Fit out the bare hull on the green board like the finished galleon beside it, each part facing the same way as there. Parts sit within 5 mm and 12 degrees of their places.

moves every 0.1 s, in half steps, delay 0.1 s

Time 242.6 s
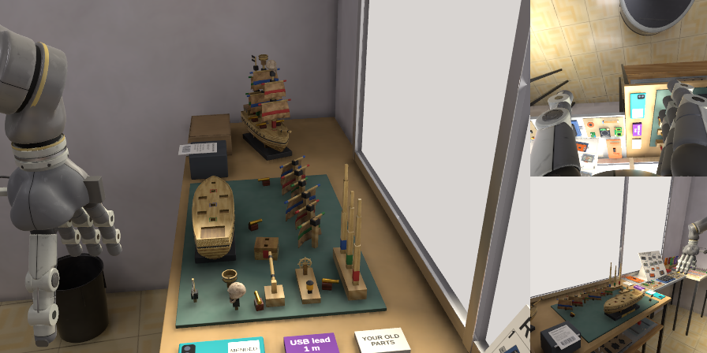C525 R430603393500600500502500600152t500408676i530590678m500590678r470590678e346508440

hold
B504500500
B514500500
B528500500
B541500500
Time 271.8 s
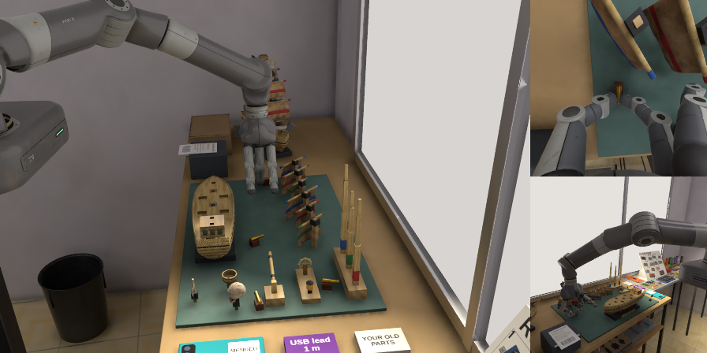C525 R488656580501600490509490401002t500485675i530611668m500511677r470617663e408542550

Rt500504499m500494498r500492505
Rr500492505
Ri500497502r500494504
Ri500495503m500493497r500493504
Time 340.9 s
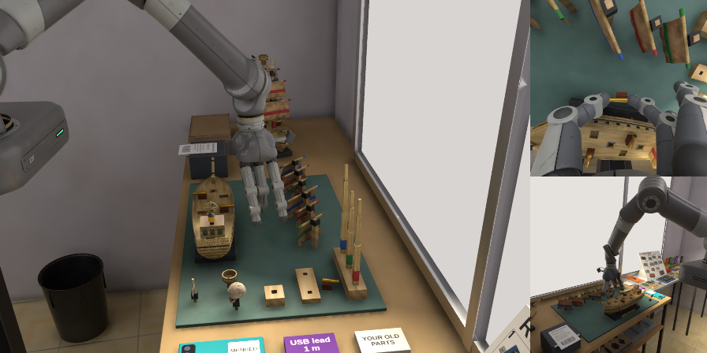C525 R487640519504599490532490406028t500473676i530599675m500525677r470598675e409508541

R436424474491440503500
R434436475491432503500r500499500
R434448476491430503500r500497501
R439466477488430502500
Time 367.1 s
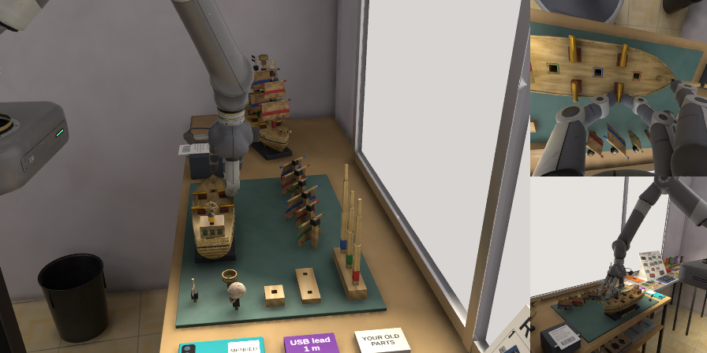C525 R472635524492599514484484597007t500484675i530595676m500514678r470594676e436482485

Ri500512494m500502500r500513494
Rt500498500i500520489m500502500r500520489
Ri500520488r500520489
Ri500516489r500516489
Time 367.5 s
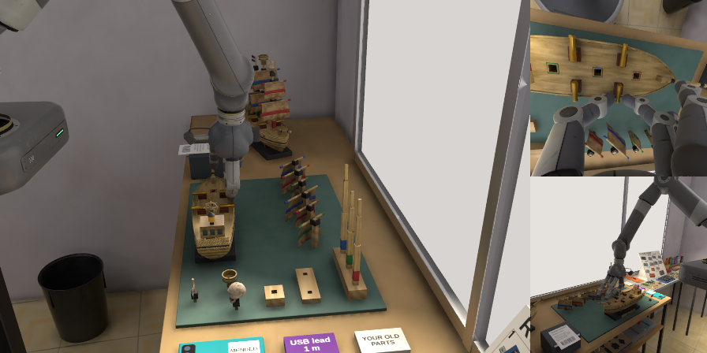C525 R472635524492599514484484597012t500481675i530604671m500517678r470605671e436482485

Ri500512491m500501500r500512491
Ri500509493r500508493
R500498500
R500484500
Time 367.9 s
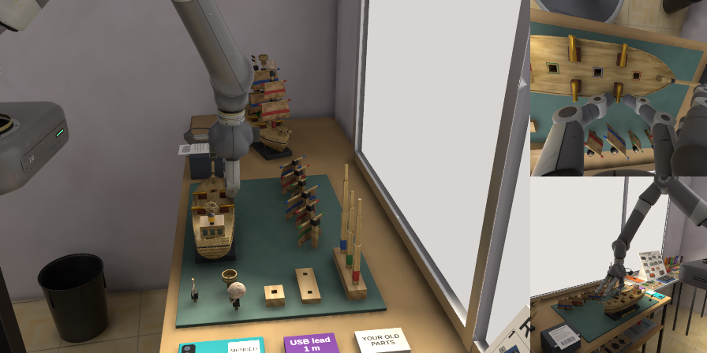C525 R472635524492599514484484597014t500480675i530624658m500518678r470623659e436482485

R501468497500502500500t500495500m500505500
R509458490500514500500r500501499
R521452480498530501500
R539446465497540499500
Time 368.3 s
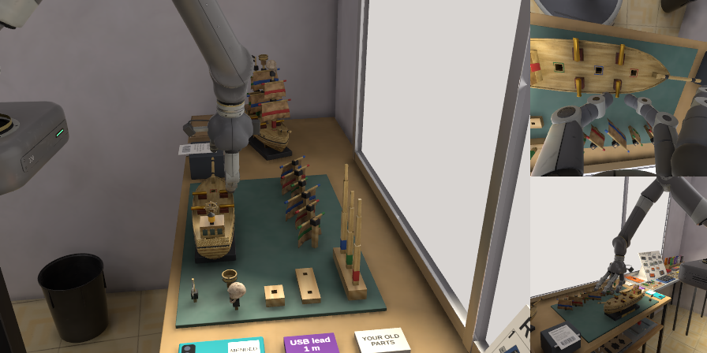C525 R474628523493599515492485598022t500477675i530624657m500522678r470624657e431476483

R554444454497546499500
R562446446497548499500
R567448444497546499500
R569452442497546499500
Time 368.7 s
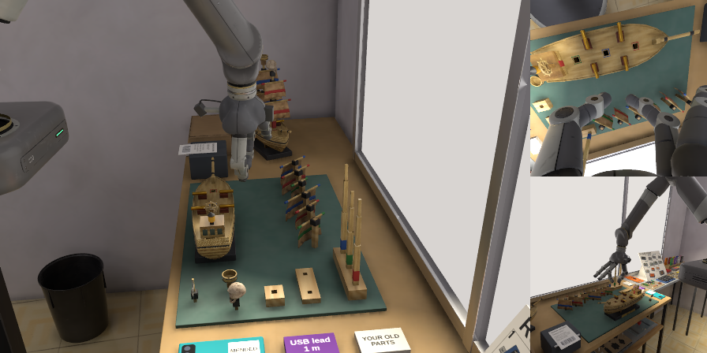C525 R486616513500599514526486596024t500475675i530624657m500523678r470625657e426471480

R571456441497546499500
R570460439497544499500
R572462439497544499500
R574466438498546501500
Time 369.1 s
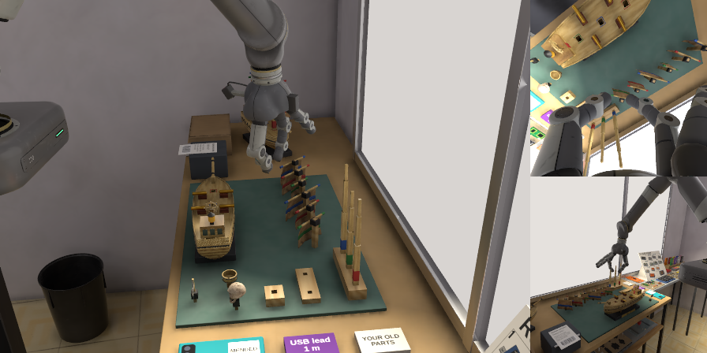C525 R499607501504599513553487584024t500475675i530624657m500523678r470625657e426471479

R574468438496546501500
R575474436496548499500
R576480437496548499500
R576488437496550499500
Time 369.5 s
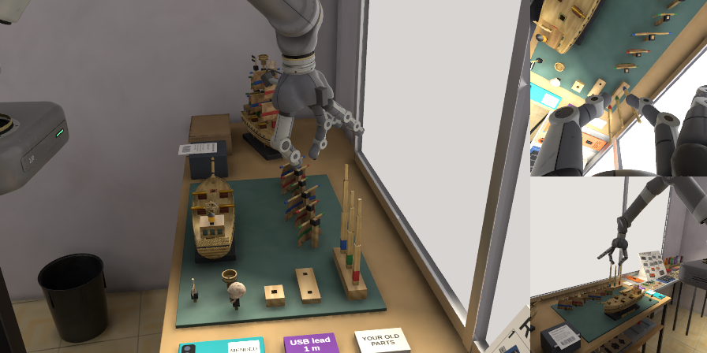C525 R516600487507599508580489559024t500475675i530624657m500523678r470625657e430474478

R574500438498552501500
R562518448498548501500
R546530463497542499500e538546516
R527536480497530499500
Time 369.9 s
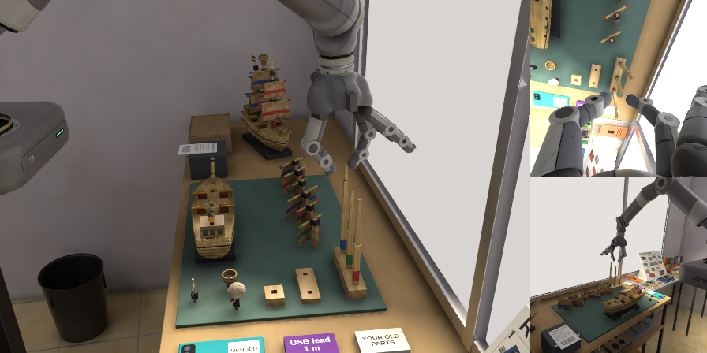C525 R532600474508600503596491525024t500475675i530624657m500523678r470625657e440484479

R511532494497518499500
R501520497
R500506500
hold
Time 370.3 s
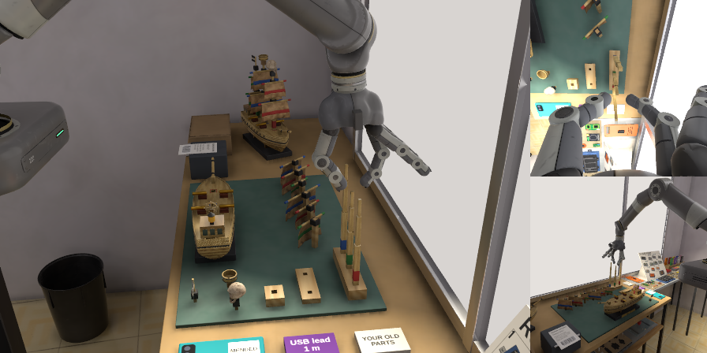C525 R536606471508600500599492509024t500475675i530624657m500523678r470625657e444490482

hold
hold
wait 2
R500514500
R498528501500502500500
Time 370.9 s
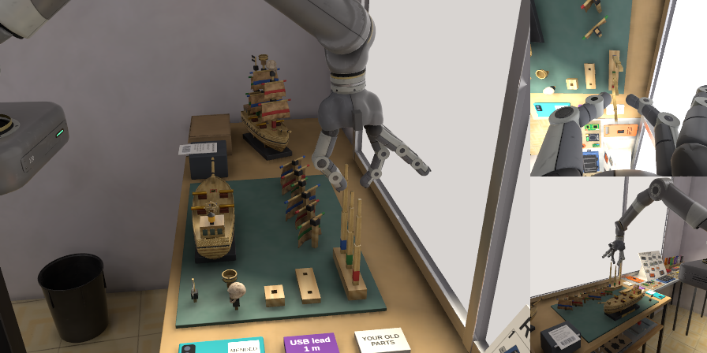C525 R536607472509600501599491510024t500475675i530624657m500523678r470625657e444490482

R497542499
R497550499
R497556499
R500554500
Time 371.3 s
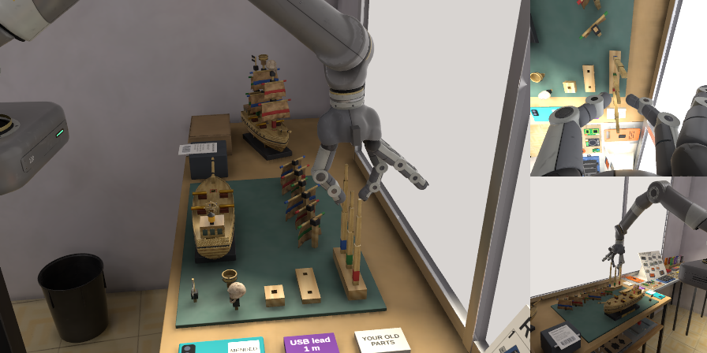C525 R535615472509600500599491509024t500475675i530624657m500523678r470625657e447493482

R500548500
R500542500
R500532500
R500522500
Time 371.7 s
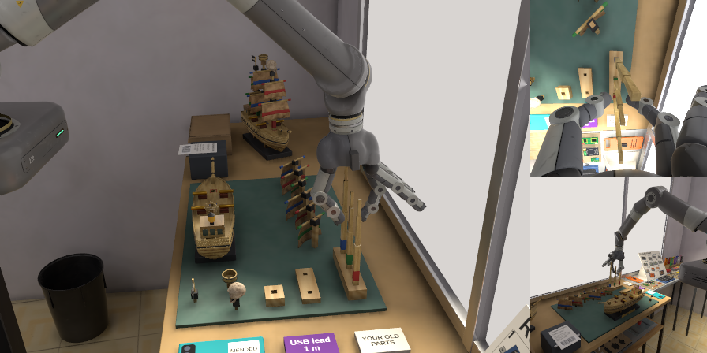C525 R535627472508600500599492509024t500475675i530624657m500523678r470625657e451500482

hold
hold
R500500500
Rt500503500m500497500
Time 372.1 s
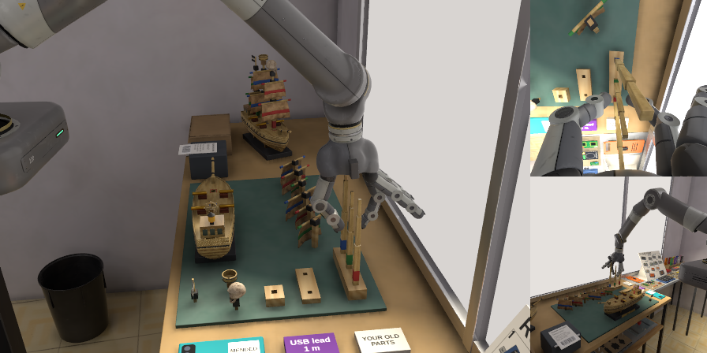C525 R535629472509600500599491509024t500475675i530624657m500523678r470625657e451500482

Rt500504500m500496500
Rm500496500
Rt500504500m500496500
Rt500504500m500496500
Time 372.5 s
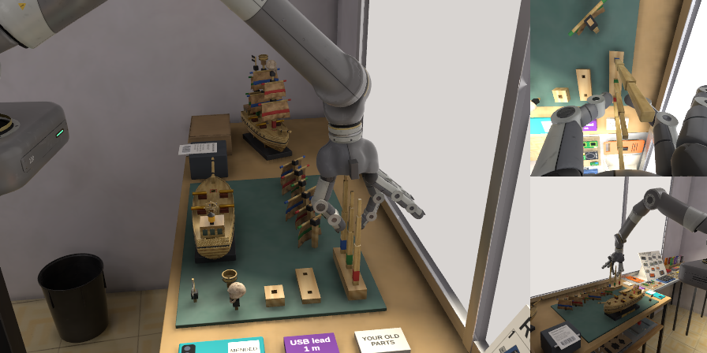C525 R535629472509600500599491509018t500478675i530624657m500520678r470625657e451500482

Rm500496500
Rt500504500m500496500
Rt500504500m500496500
Rm500496500
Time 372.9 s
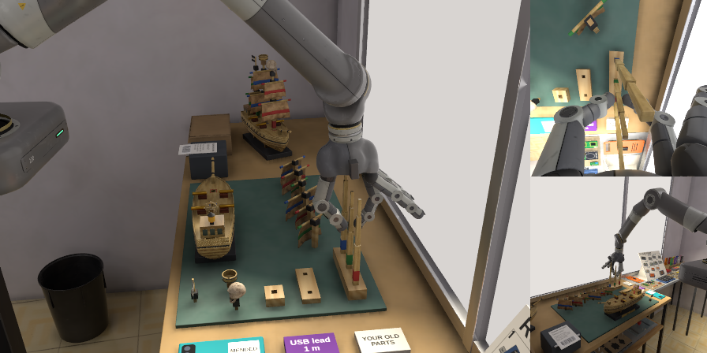C525 R535629472509600500599491509009t500483675i530624657m500515678r470625657e451500482

Rt500504500m500496500
Rt500502499m500495498r500499501
Rt500510496i500497503m500483492r500494505
Rt500517492i500493506m500473486r500493506
Rt500519491i500491508m500471484r500492506
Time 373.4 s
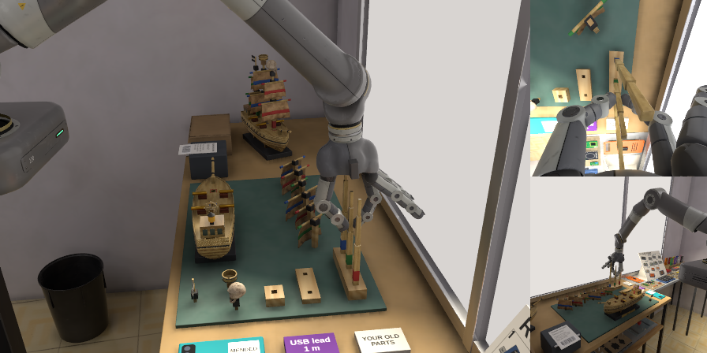C525 R535629472509600500599491509004t500485675i530624658m500512678r470623658e451500482

Rt500519491i500492506r500492506
Ri500492506m500471485r500492506
Ri500494505r500492505
Rr500492505
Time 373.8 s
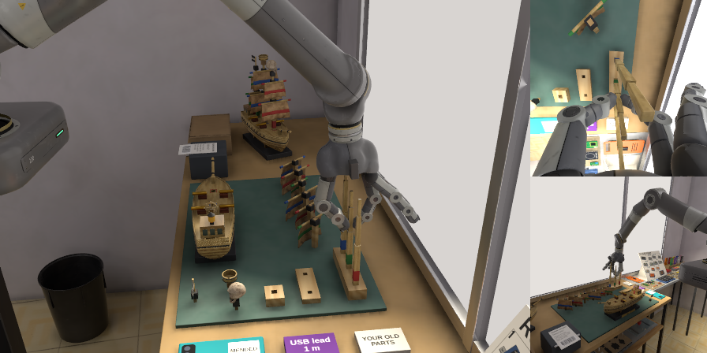C525 R535629472509600500599491509002t500486675i530611668m500511677r470614666e451500482

Ri500499500r500492505
R500496500i500498501r500492505
R500486500i500495503r500492505
R500472500i500494503r500492504
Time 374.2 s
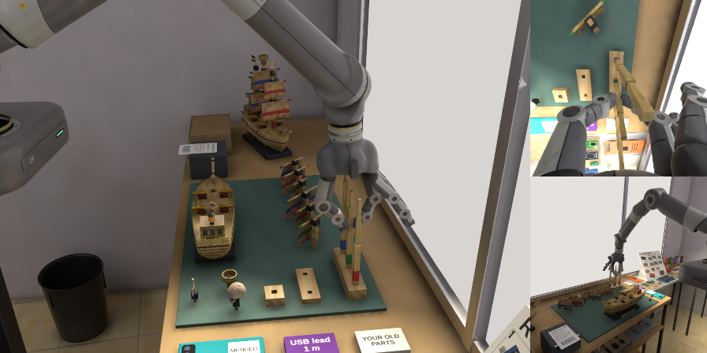C525 R535629472509600500599491509002t500486675i530608670m500511677r470604672e451500482

R498452501
R494436502i500496502
R479428507i500495502r500497501
R460428514
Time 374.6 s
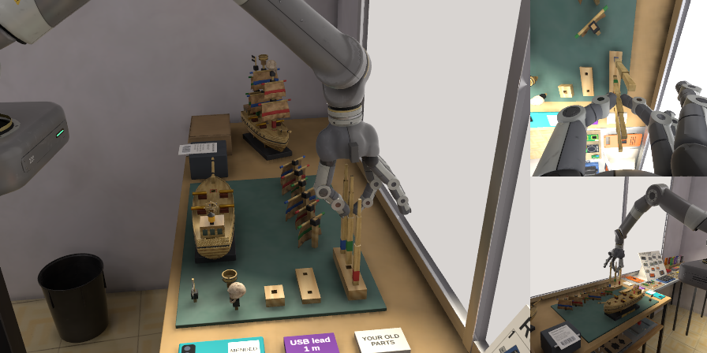C525 R534617472509600501599491509002t500486675i530601674m500511677r470596676e445491482

R440434521
R425440528501502502500i500497501
R418450531e430438518
R413460531
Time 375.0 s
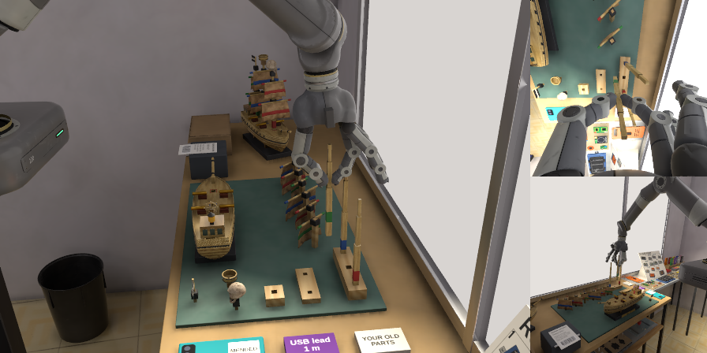C525 R520603477509600501599490508002t500486675i530596676m500511677r470594676e431476485

R410468534
R410472534
R408480534
R406486535
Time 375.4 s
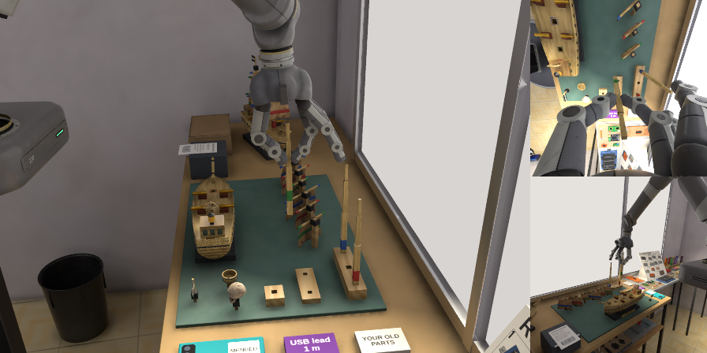C525 R501596484509600501599490508002t500486675i530595676m500511677r470594676e414465485

R406492535499502503500
R406498535
R406508535
R410518534
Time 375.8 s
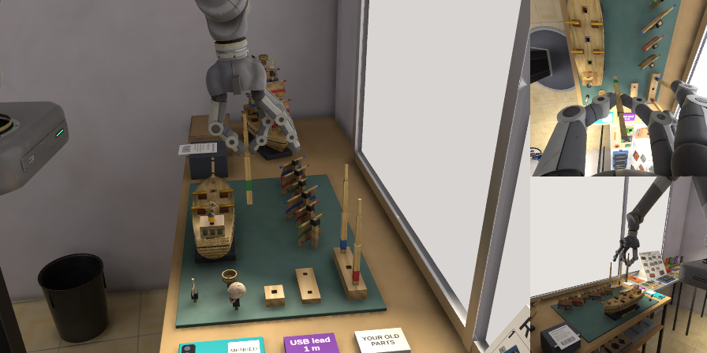C525 R480595492509600500599491507002t500486675i530595676m500511677r470594676e400458483

R425532527
R443544520
R468544511
R487534507
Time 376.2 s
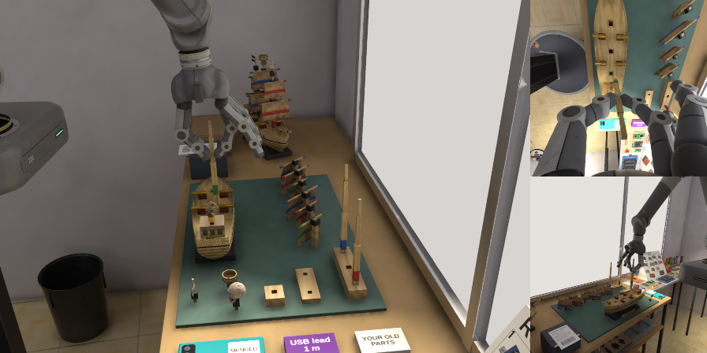C525 R465603497509600500599491507002t500486675i530595676m500511677r470594676e398458485

R496518501
hold
R500500500
hold
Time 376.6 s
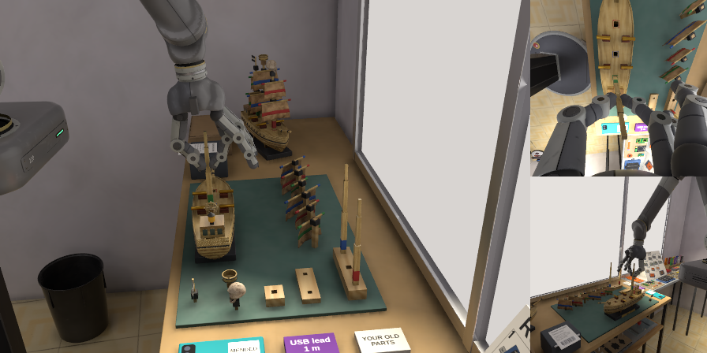C525 R464606497508600500599492507002t500486675i530595676m500511677r470594676e399459486

R500500500500502500500
hold
hold
hold
R502504499
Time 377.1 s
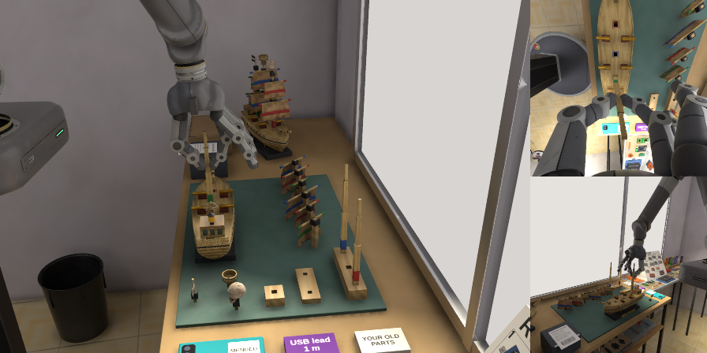C525 R464606497508600500599492506002t500486675i530595676m500511677r470594676e399459486

R501508497
R501510497
R499510498
R500510500
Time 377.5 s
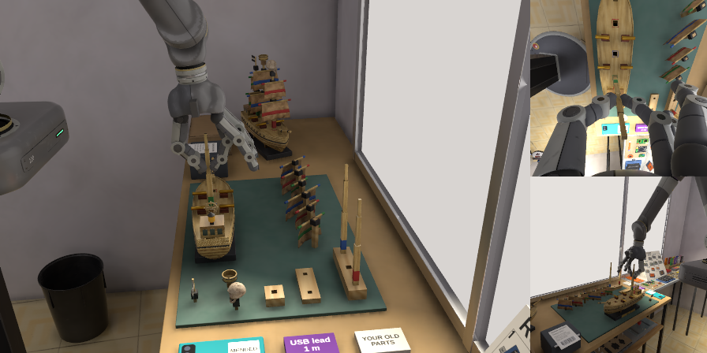C525 R464608497508600500599492506002t500486675i530595676m500511677r470594676e401459487

R500508500
hold
hold
hold
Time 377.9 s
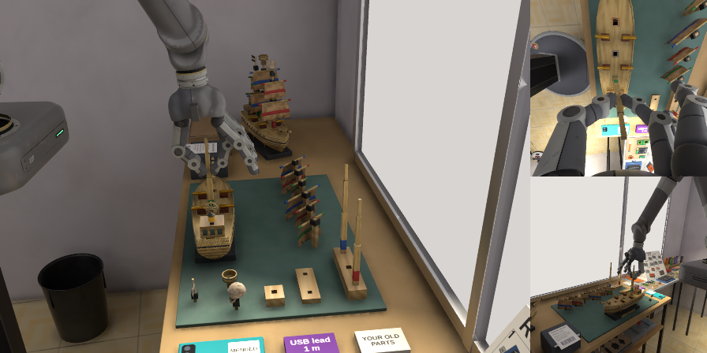C525 R464609497508600500599492506002t500486675i530595676m500511677r470594676e402460487

R500512500
R500526500e519510517
R500526500e519512517
R501518502
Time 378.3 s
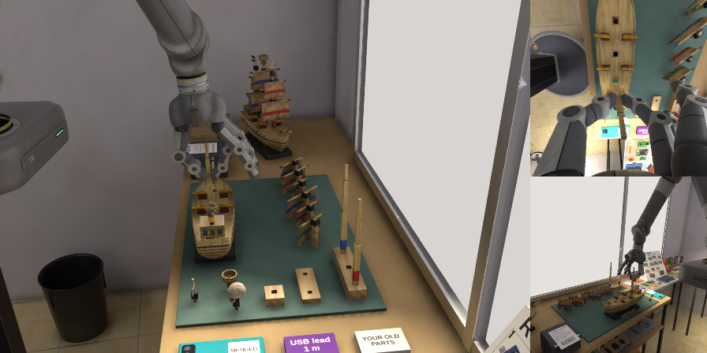C525 R464613497508600500599492506002t500486675i530595676m500511677r470594676e405462490

R500510500
hold
R500500500
hold
Rt500514494m500478490
Rt500505498m500492497
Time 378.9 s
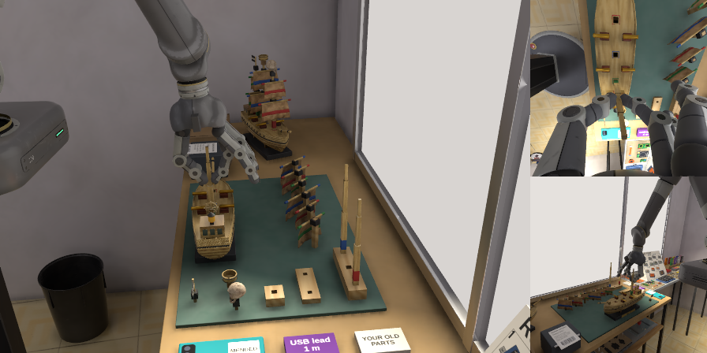C525 R464615497508600500599492506002t500486675i530595676m500512678r470594676e406462490

Rt500499500m500501500
Rt500498500m500502500
Rt500497500m500503500
Rt500496500m500503500
Rt500494500i500514493m500506500r500514493
Rt500496500i500517491m500505500r500517491
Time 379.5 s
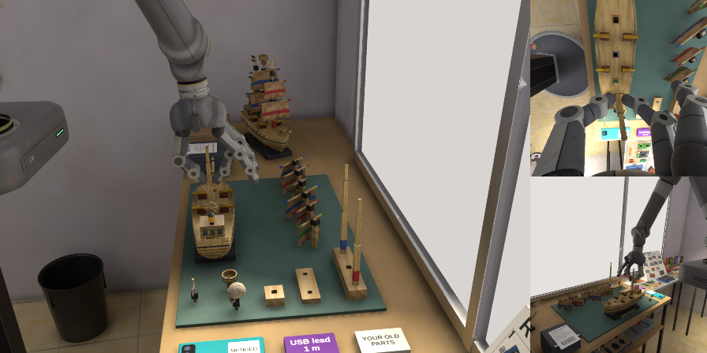C525 R464615497508600500599492506010t500482675i530595676m500515678r470594676e406462490

Ri500517490r500517490
Ri500516489r500516489
Ri500513490r500514490
Ri500510492r500511492
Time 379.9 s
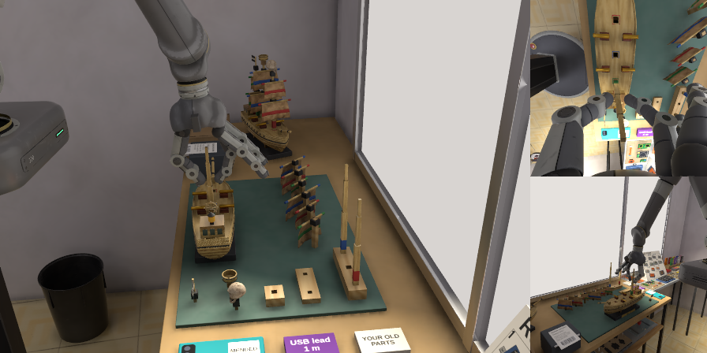C525 R464615497508600500599492506018t500479675i530617663m500520678r470616664e406462490

hold
Rt500499501r500502498
hold
Ri500501499r500502498
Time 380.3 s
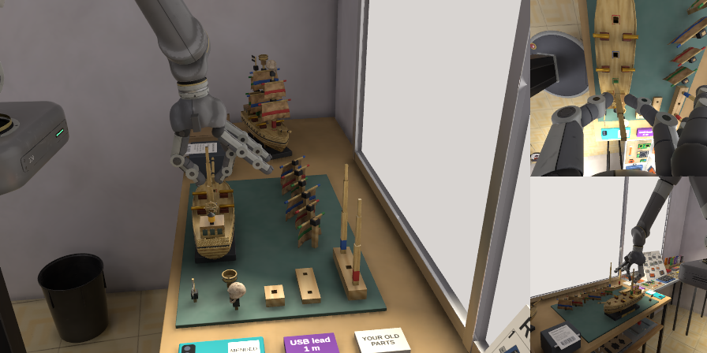C525 R464615497508600500599492506018t500478676i530624658m500520678r470623659e406462490

Rr500503497
hold
hold
hold
